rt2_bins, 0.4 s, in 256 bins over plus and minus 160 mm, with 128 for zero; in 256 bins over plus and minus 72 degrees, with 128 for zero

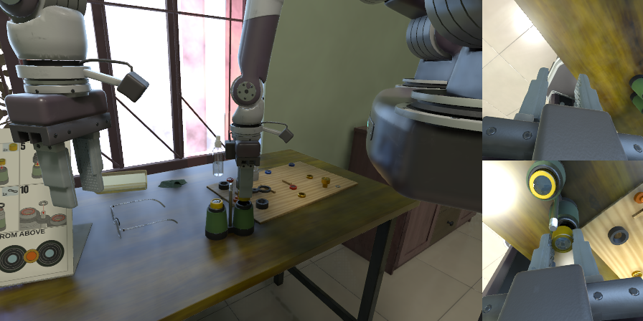R 392 -37 111, -1 0 -100, 56 -83 0, 26. L 466 293 226, 0 0 -100, 25 -97 0, 36. Base. Camera 133 481 382, 44 -84 -33, -88 -47 3

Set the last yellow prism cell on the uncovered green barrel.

0 128 127 125 128 128 128 254 128 128 128 128 128 128 157 128 128 128
